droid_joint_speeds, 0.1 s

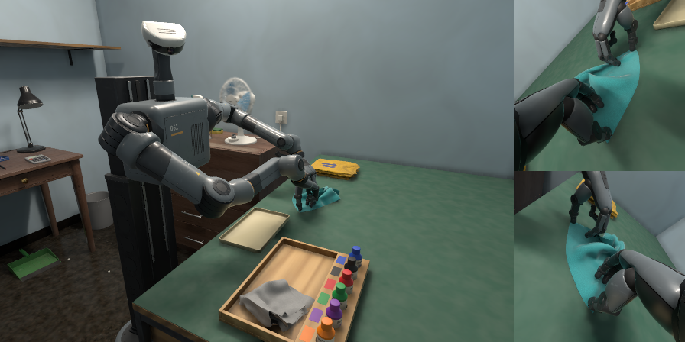R joints 57 0 -71 79 39 -57 22, 458 280 17, 1 0 -100, 40 92 0, 38, tips 17 19 123, 26 75 125, 6 74 124, -13 40 67. L joints -43 79 18 120 87 -37 -19, 407 448 16, 0 -1 -100, -90 43 0, 40, tips 17 -18 123, 26 -74 124, 6 -74 124, -13 -41 66. Torso joints 596. Base. Camera 729 -789 536, -39 86 -33, 91 41 0

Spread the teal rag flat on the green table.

[0.00, 0.01, 0.00, 0.02, -0.01, -0.01, 0.01, 0.59, 0.000, 0.000, 0.000, 0.000, 0.000, 0.000, 0.000, 0.000, 0.000, 0.000, 0.000, 0.000, -0.02, 0.00, 0.02, 0.02, -0.01, 0.00, 0.01, 0.62, 0.002, -0.033, 0.000, 0.000, 0.016, -0.001, 0.000, 0.012, 0.000, 0.000, 0.000, 0.000, -0.002, 0.000, 0.000, 0.00]
